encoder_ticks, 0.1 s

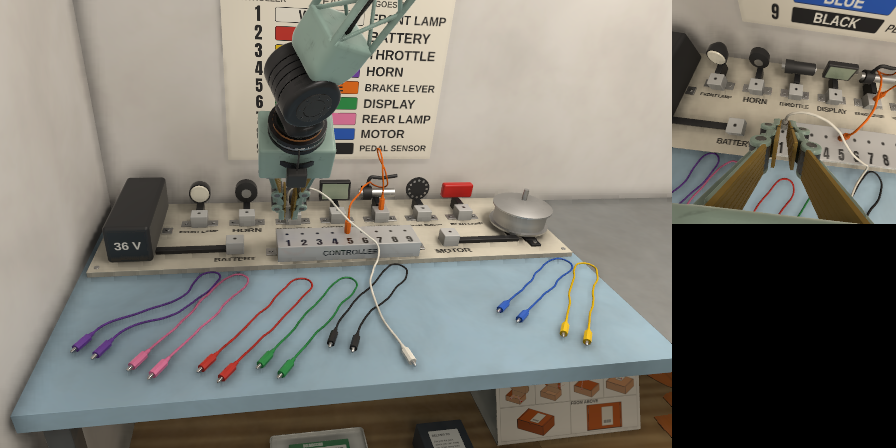R joints -54 55 89 -63 29 108, 731 704 972, 54 1 -84, 0 -100 -1, 11. Torso joints 252. Base. Camera -120 771 1414, 86 -17 -49, -16 -99 6
1438,2679,3059,1334,2381,3281,11,252,0,0,2048

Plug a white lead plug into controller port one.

1432,2695,3067,1254,2383,3361,0,252,0,0,2048
